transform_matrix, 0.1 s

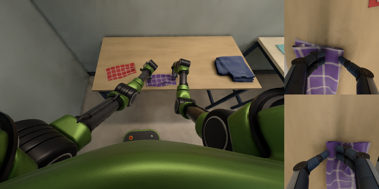R 662 -353 842, -2 0 -100, -100 -2 2, 15, tips 0 -15 143, 12 17 145, -12 18 145. L 665 -115 838, -2 0 -100, 100 -2 -2, 32, tips 0 25 145, 12 -24 146, -12 -23 146. Base. Camera 95 -7 1661, 42 -3 -91, -8 -100 0
right matrix: 0.018 -1.000 -0.017 0.662 -1.000 -0.018 0.001 -0.353 -0.001 0.017 -1.000 0.842; gripper: 0.015; thumb: 0.000 -0.015 0.143; index: 0.012 0.017 0.145; middle: -0.012 0.018 0.145
left matrix: 0.023 1.000 -0.021 0.665 1.000 -0.023 0.001 -0.115 0.001 -0.021 -1.000 0.838; gripper: 0.032; thumb: 0.000 0.025 0.145; index: 0.012 -0.024 0.146; middle: -0.012 -0.023 0.146
base: 0.000 0.000 0.000

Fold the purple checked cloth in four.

right matrix: 0.018 -1.000 -0.017 0.663 -1.000 -0.018 0.001 -0.353 -0.001 0.017 -1.000 0.841; gripper: 0.031; thumb: 0.000 -0.025 0.146; index: 0.012 0.024 0.147; middle: -0.012 0.024 0.147
left matrix: 0.023 1.000 -0.021 0.665 1.000 -0.023 0.001 -0.115 0.000 -0.021 -1.000 0.837; thumb: 0.000 0.025 0.146
